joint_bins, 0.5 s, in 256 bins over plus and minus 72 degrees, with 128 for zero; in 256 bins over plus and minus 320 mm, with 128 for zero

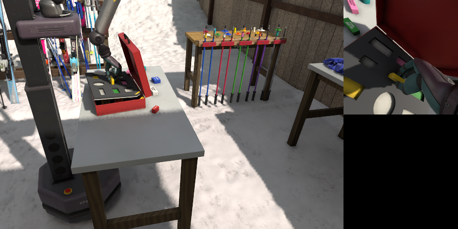R joints 7 74 -12 134 -17 -51 4, 275 -64 903, -27 -4 -96, 96 1 -27, 10, tips 15 35 124, 24 60 125, 6 60 125, -10 42 56, -22 42 51. Torso joints 925. Base. Camera 83 -1382 1471, 34 78 -52, 92 -38 3

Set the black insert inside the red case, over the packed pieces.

125 134 131 124 137 123 128 0 128 128 128 128 128 128 128 128 128 128 128 128 128 128 128 128 128 128 128
